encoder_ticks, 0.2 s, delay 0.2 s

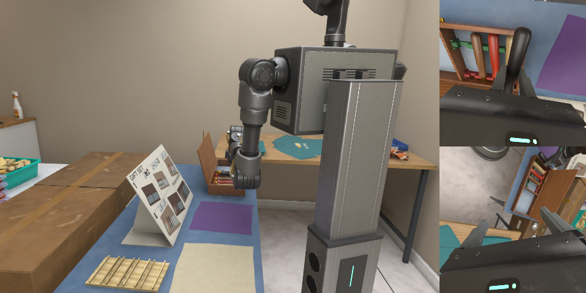R joints 110 11 -138 44 -53 70 120, 677 -194 440, -14 43 -89, -28 85 45, 110. L joints 5 1 -10 110 -7 -108 78, 445 210 117, 13 5 -99, -87 49 -9, 27. Torso joints 914. Base. Camera -805 635 622, 93 -26 -27, -27 -96 1
3299,2169,479,2547,1439,2845,3416,110,2099,2060,1937,3302,1966,821,2930,27,914,0,0,2048

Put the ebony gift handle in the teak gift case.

3298,2169,479,2547,1440,2846,3416,110,2293,2026,1925,3039,2001,843,2973,0,914,0,0,2048
